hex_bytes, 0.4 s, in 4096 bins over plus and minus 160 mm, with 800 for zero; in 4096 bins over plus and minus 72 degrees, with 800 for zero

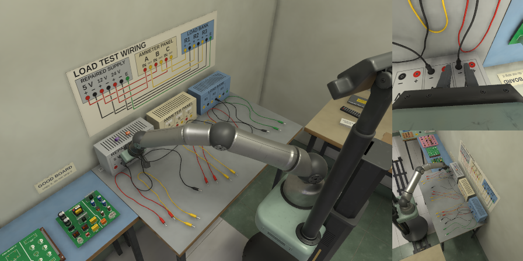R -331 987 869, -46 86 23, -64 -14 -76, 26. Base. Camera 1868, -1 67 74, 100 1 0

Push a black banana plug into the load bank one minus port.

9B676E5AB67F86B527C2B800800800
